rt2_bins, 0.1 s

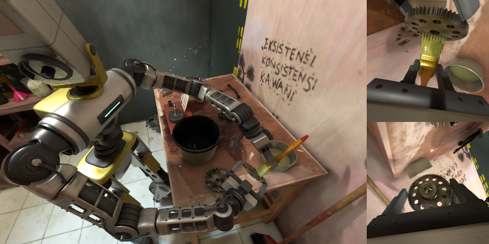R 566 71 880, 37 90 -23, -86 42 27, 100. L 623 121 925, 63 -29 -72, -22 83 -52, 40. Base. Camera 479 -292 1474, -30 66 -69, 94 33 -9

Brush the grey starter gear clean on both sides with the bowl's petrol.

0 128 128 128 128 128 128 46 130 130 129 128 128 128 186 128 128 128
